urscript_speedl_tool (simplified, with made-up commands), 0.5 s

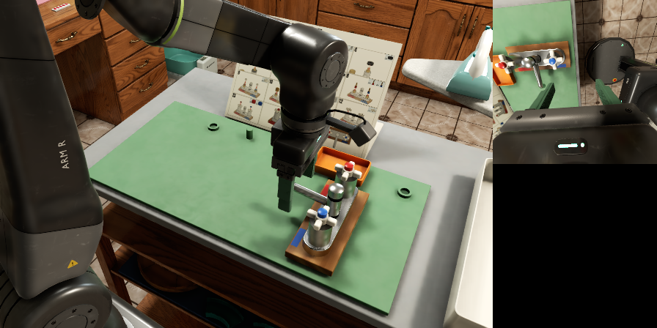R 82 480 490, 0 100 0, -49 -1 -87, 80. Base. Camera 715, 0 66 75, 100 0 0

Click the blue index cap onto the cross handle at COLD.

halt
